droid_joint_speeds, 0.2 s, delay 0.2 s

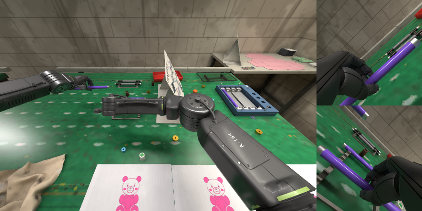R joints 88 -13 -96 71 37 -81 90, 563 188 60, 25 1 -97, 97 2 25, 9, tips 13 30 104, 18 52 104, 4 52 102, -9 34 56, -18 33 50. L joints 117 64 -124 89 61 -30 48, 655 392 135, 37 0 -93, -93 -2 -37, 9, tips 14 -31 104, 18 -53 104, 3 -53 103, -8 -34 56, -18 -33 50. Torso joints 592. Base. Head 0 42. Camera 138 3 468, 74 0 -67, 0 -100 0

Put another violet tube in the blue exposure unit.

[0.21, 0.00, -0.08, 0.00, 0.23, 0.05, 0.03, 1.00, 0.000, 0.000, 0.000, 0.000, 0.000, 0.000, 0.000, 0.000, 0.000, 0.000, 0.000, 0.000, 0.000, 0.000, 0.000, 0.04, 0.00, 0.00, -0.01, 0.06, -0.03, -0.05, 1.00, 0.000, 0.000, 0.000, 0.000, 0.000, 0.000, 0.000, 0.000, 0.000, 0.000, 0.000, 0.000, 0.000, 0.000, 0.000, -0.018, 0.000, 0.000, 0.00, 0.00, 0.00]
